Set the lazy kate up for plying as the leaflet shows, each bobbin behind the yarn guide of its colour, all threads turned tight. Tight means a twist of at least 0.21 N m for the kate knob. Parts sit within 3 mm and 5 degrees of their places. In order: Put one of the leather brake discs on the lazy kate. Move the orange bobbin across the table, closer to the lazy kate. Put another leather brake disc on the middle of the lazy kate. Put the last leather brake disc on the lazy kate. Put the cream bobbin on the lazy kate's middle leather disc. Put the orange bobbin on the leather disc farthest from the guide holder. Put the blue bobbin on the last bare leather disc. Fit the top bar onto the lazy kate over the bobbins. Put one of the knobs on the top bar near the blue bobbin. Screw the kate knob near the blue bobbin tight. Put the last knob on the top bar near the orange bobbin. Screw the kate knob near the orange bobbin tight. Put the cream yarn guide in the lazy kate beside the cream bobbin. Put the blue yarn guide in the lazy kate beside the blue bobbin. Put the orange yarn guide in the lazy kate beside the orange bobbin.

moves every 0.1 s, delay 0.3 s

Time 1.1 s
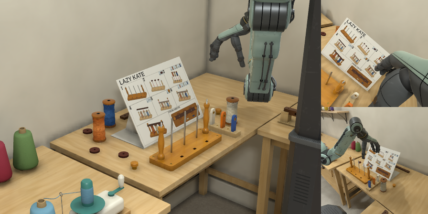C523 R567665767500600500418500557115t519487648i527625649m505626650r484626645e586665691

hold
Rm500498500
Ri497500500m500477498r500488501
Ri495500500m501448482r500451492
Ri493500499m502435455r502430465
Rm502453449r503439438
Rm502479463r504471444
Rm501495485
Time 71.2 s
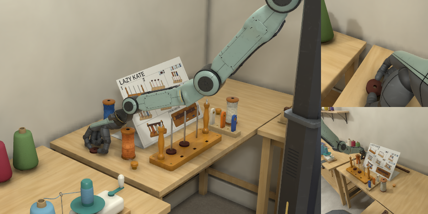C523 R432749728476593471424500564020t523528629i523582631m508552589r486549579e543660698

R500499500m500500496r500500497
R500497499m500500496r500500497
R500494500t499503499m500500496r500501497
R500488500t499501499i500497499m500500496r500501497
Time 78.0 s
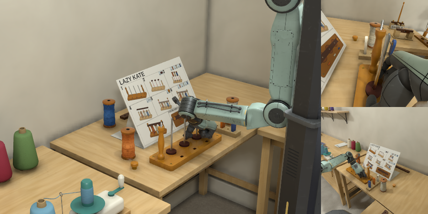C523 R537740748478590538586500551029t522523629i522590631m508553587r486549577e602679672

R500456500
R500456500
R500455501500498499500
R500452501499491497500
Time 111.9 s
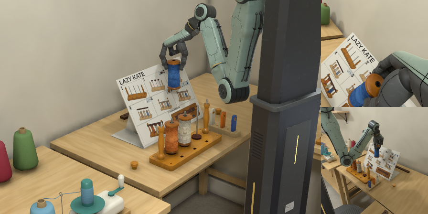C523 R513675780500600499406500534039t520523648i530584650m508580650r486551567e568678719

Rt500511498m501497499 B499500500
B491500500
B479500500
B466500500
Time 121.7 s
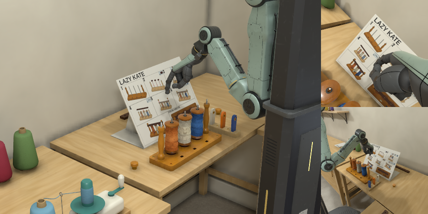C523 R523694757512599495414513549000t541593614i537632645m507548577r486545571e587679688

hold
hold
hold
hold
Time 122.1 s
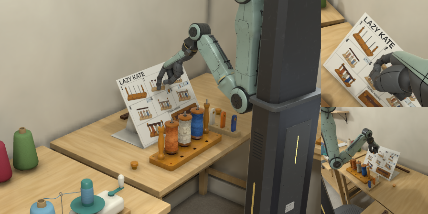C523 R515694768513599494414514549000t541593614i537632645m507548577r486545571e578679700

hold
hold
hold
hold
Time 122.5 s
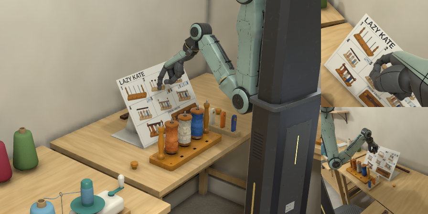C523 R516694766512599495414513549000t541593614i537632645m507548577r486545571e578679700

R495491505500495503500
R488482512500490507500
R481475518500487510500
R476470521499486511500
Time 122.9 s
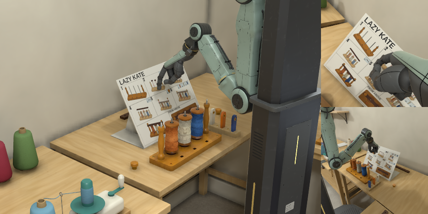C523 R516693767512599495413513548000t541593614i537631645m507548577r486545571e578679700

R472470522498491510500
R469473522497499507500
R465481523496508503500
R462491524495514499500
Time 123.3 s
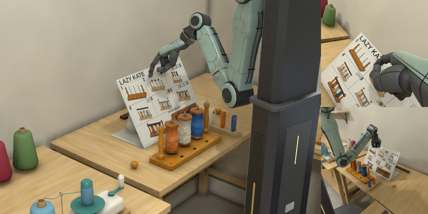C523 R506682775498600496405499530000t541593614i537631645m507548577r486545571e571679712

R462507525494515493500
R465521525494515488500
R469531523496515485500
R473537519497514483500
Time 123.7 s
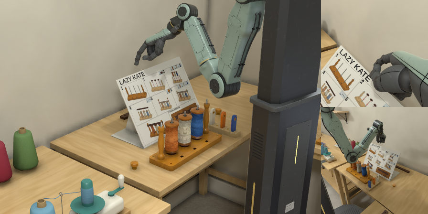C523 R490675785496599489409501542000t541593614i537631645m507548577r486545571e560675728

R477542513498514482500
R481545509500513482500
R485545505501512483500
R488543504501511484500
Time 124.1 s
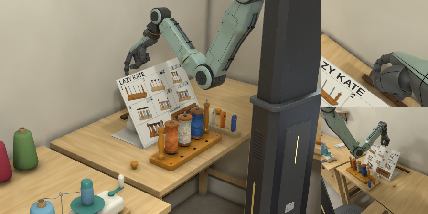C523 R478689794516596479423526559000t541593614i537631645m507548577r486545571e547670736

R490538503501510485500
R491533503501509487500
R491530503501507489500
R493528502501506491500
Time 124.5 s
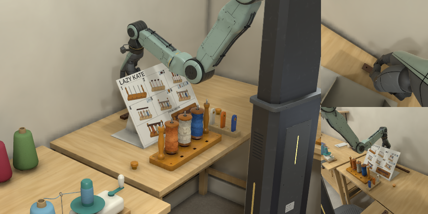C523 R472708796537589473444544570000t541593614i537631645m507548577r486545571e536665739

R495526501501505493500
R498520501501503496500
R499510500
hold
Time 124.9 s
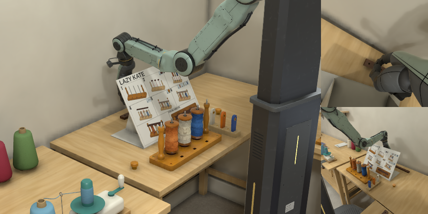C523 R469720797548582469460552576000t541593614i537631645m507548577r486545571e526658742

hold
hold
R500508500
R500516501
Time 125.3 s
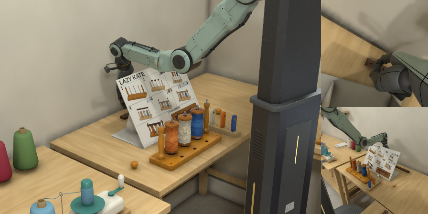C523 R469724798549581468463553576000t541593614i537631645m507548577r486545571e524656743

R500518501
R500514500
R500510500
R501507501
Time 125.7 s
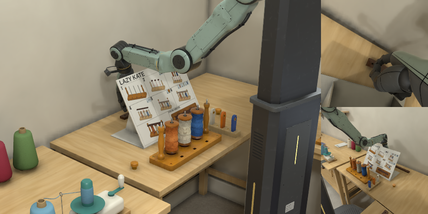C523 R469728798549581468463553576000t541593614i537631645m507548577r486545571e524656743

R507504508
R514503515
R519502520i500502499
R521502522i500503499
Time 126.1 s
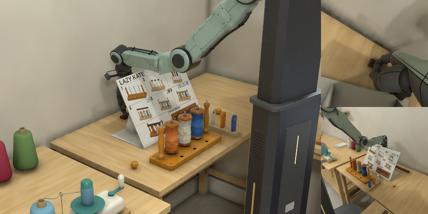C523 R469732798549581469462552577000t541593614i537630646m507548577r486545571e523655744

R521502523
R521502522
R521502522i500503499
R522502522i500503499
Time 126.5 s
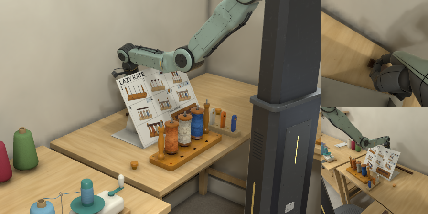C523 R476732807548582469462552577000t541593614i537630645m507548577r486545571e526656747

R522502523i500504499
R521502523
R521502522
R521503522
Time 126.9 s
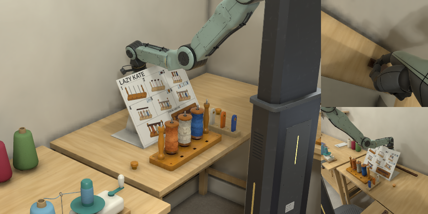C523 R485732817548582469462552577000t541593614i537631645m507548577r486545571e530655751

R522503522
R522503522
R522503522
R521503522
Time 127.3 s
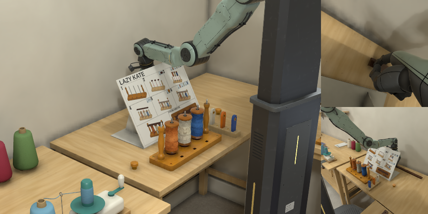C523 R493732826548582469462551577000t541593614i537632645m507548577r486545571e533653757

R519503520
R516503516i499502499
R511503508
R505501502
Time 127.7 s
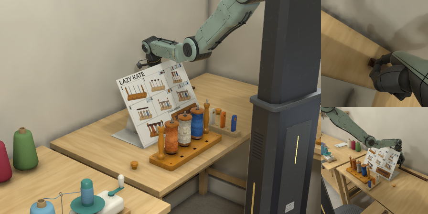C523 R501732836548582469462551577000t541593614i537632645m507548577r486545571e536650763

R503493500
R502485500
R500481500i500499501
R500483499i500498501
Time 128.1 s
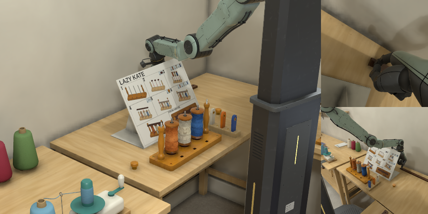C523 R505732839548582469462552577000t541593614i537633644m507548577r486545571e537649766

R500489499
hold
hold
hold
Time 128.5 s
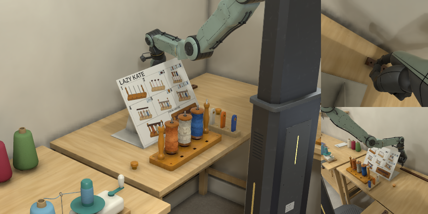C523 R505724839549582469462552577000t541593614i536633645m507548577r486545571e537650765

hold
Rt500492509i500499501m500499505
Rt496468527i498497502m500501528r500500502
Rt489428537i495495503m500531562r500501505
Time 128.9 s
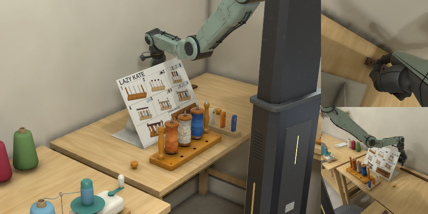C523 R505724839549581468463552577000t541593614i536632645m507548577r486545571e537650765

Rt483416527i495494503m501569565r500501506
Rt483429509m501567542r500502505
Rt488456496m501545511r500502505
Rt494479495m501522500
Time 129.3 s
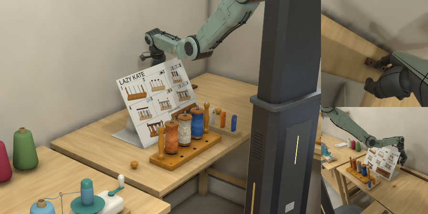C523 R505724839549581468463552577027t535547648i533629648m506558625r486546574e537650765

Rr500501502
Rt499497499
hold
hold
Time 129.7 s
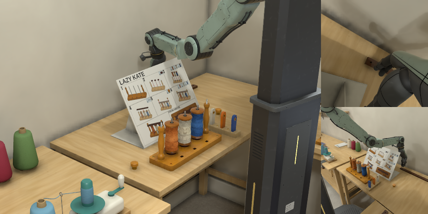C523 R505724839549581468463552577115t520489648i531625649m508622650r486548580e537650765

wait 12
R506497510502498504500t500507501i500494501m500497500
R513493521505495509500t500511501i500491501m500493500
R519489532506493514500t500513501i500489500m500490500
R521487539507492518500t499511500i500490500m500489500
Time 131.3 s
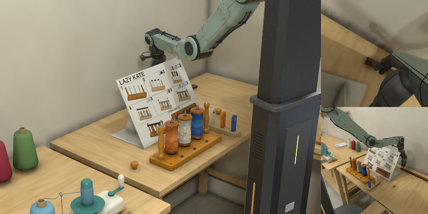C523 R505724840549582469462552576115t520487648i531625649m508625650r486548580e537650765

R521486544508491519500t499511500i500490500m500489500
R519486546509490519500t499511500i500490500m500489500
R516486546509491519500t500511500i500489500m500489500
R513488544508491519500t500511500i500489500m500489500
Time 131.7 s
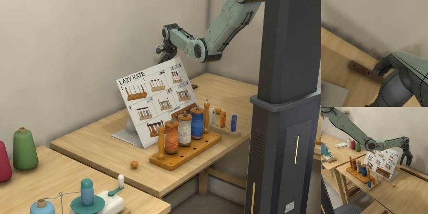C523 R512720855532593482444534575091t520502649i531611650m508614650r486548580e547653766

R510490535507493515500t500510500i500489500m500489500
R506493525505496510500t500509500i500489500m500489500
R502497512503498505500t500507500i500495500m500490500
R500498504t500502500i500495500m500495500
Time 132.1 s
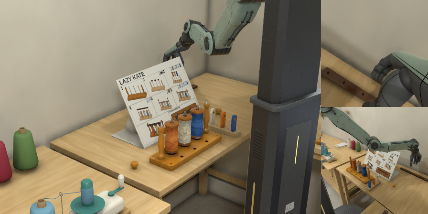C523 R518715875507600497428507569064t519516649i531597650m508600650r486548580e558648775

Rt500502500m500497500
Ri500497500
R500501500t500501500i500499500
R500505500t500501500m500499500e500504500
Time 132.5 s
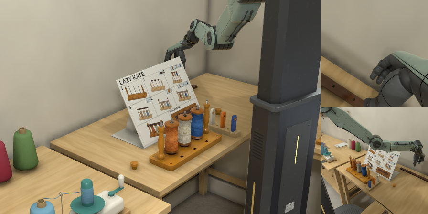C523 R519713880500600500426500567047t519523649i531589650m508589650r486548580e561644779

R500511500e500512500
R500519500e500519500
R500524500e500521501
R500526500e500520501
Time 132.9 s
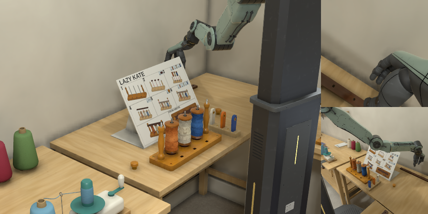C523 R519715880500600500426500567045t519524649i531587650m508588650r486548580e561645779

R500523500e500519501
R500519500e500520500
R499518500e500521500
R500521499e500521500
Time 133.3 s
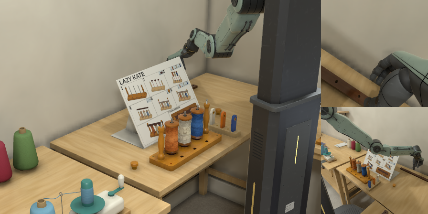C523 R519726880500600500426500567044t519524649i531587650m508588650r486548580e561653780

R500520500e500520500
R500516500e501521500
R500509500e501518499
Re501509499
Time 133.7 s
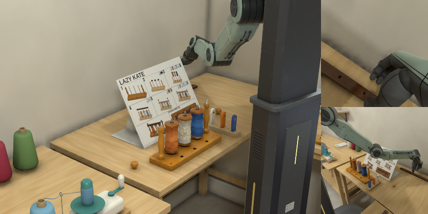C523 R519734880500600500426500567044t519524649i531587650m508588650r486548580e561662780

hold
hold
hold
hold
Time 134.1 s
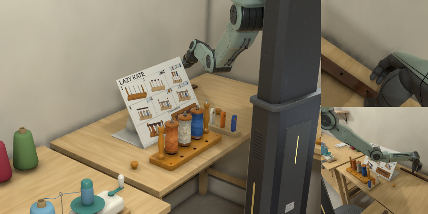C523 R519738880500600500426500567044t519524649i531587650m508588650r486548580e561669779

R500508500
R500514500
R499515499
R499512500500500501500
R500507499
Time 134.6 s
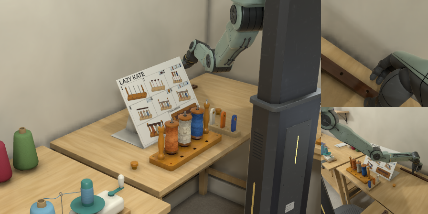C523 R519739880500600500426500567044t519524649i531587650m508588650r486548580e561668780

R501502500
hold
hold
Rt500502500i500498500m500498500
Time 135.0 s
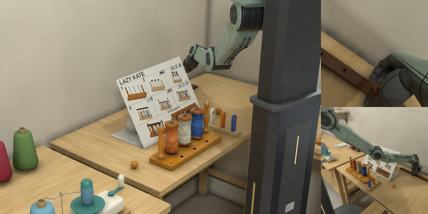C523 R519744880500600500426500567044t519524649i531587650m508588650r486548580e561667781

Rt500505500i500495500m500495500
Rt500505500i500495500
Rt500505500i500494500m500495500
Rt500505500i500494500m500495500
Rt500505500i500494500m500495500
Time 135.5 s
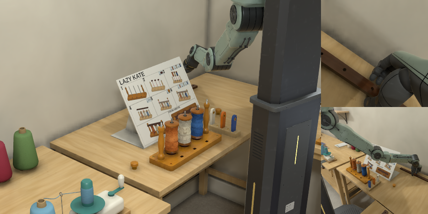C523 R519744880500600500426500567041t519526649i531585650m508586650r486548580e561667781

Rt500505500i500494500m500495500
Rt500501500i500499500m500495500
Rt500504499i499497499m500499499
Rt501512497i499494498m500497498r500501498
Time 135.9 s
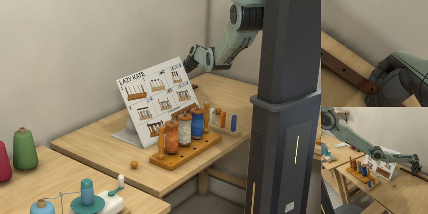C523 R519744880500600500426500567029t519531649i531578650m508579650r486548580e561667781

Rt502520495i499491497m500494497r500500496
Rt502521494i499490497m500492497
R500499500i498489497m500491497r500500496
R500490500r500500497
R499479500r500500497
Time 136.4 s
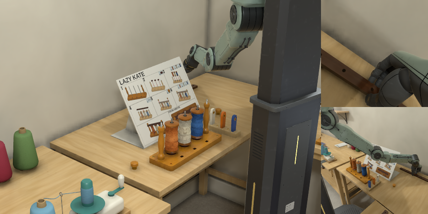C523 R519744880500600500426500567025t519533649i531577650m508578649r486549577e561667781

R499466498r500501497
R498456496
R496451492r500501497
R494449487499499500500
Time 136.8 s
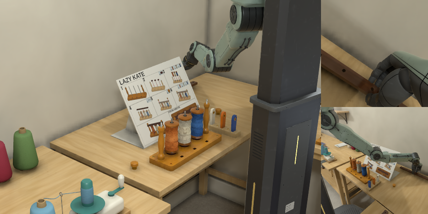C523 R519738879500600500426500567025t519533649i531577650m509577650r486548573e561669780

R491451482m499491497r500501497
R489452478
R487455473
R485458469499499500500r500501499
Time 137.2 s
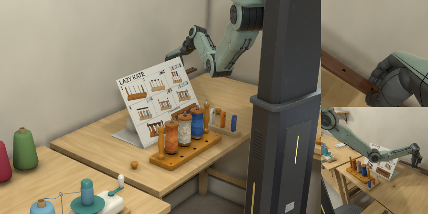C523 R517717875499600501425499567024t519533649i531577650m509577650r486550570e561673776

R484461467
R483463465
R482463464
R482463464499499499500
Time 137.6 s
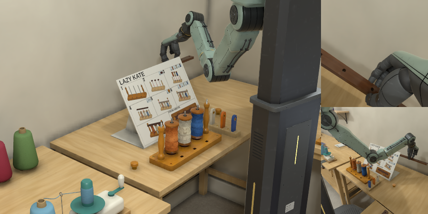C523 R511697863499600501425499566024t519533649i530577650m508577650r486551568e558676771

R483464464
R483466466499499500500
R487472473
R491480481
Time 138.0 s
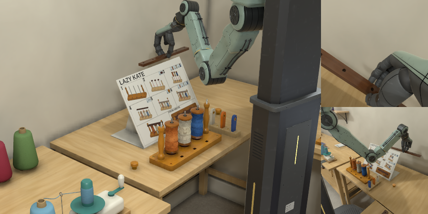C523 R503681847500600501425499566024t519533649i530577650m508577650r486551568e553678768

R494489490
hold
hold
hold
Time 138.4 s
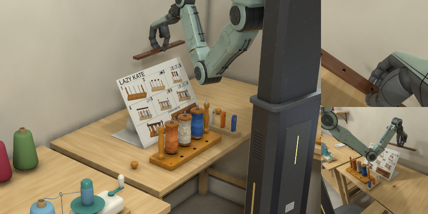C523 R498671837500600501424499565024t519533649i530577650m508577650r486551568e548677767

hold
B495500500
B486500500
B476500500
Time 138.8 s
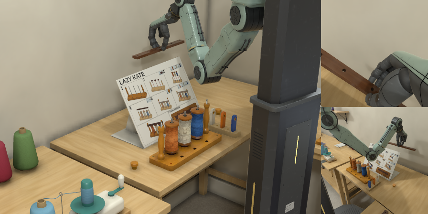C523 R498671836500600500424500565024t519533649i530577650m508577650r486551568e548677767

B468500499
B460500499
R501499499 B452500499
B447500499
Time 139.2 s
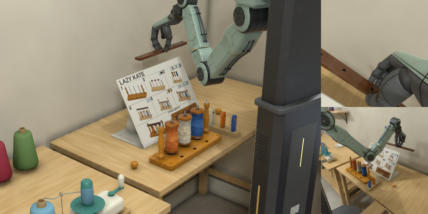C523 R502671831500600500424500565024t519533649i530577650m508577650r486551568e551677763

B444500499
B441500499
B440500499
B442500499
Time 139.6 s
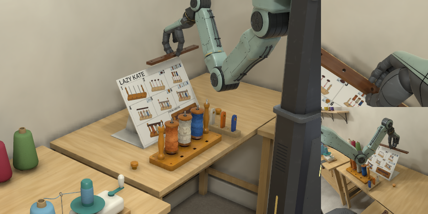C523 R516671814500600500424500565024t519533649i530577650m508577650r486551568e563677747

B445500499
B449500499
B454500499
B461500499
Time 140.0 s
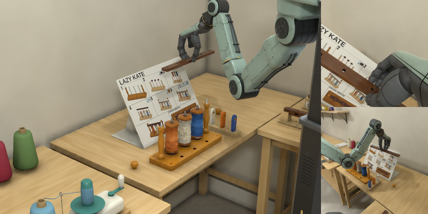C523 R532670793500600500425500566024t519533649i530577650m508577650r486551568e579677726

B469500499
B479500499
B488500500
hold
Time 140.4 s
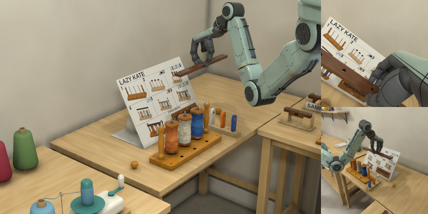C523 R544670777499600500425499566024t519533649i530577650m508577650r486551568e591677710

hold
hold
hold
hold
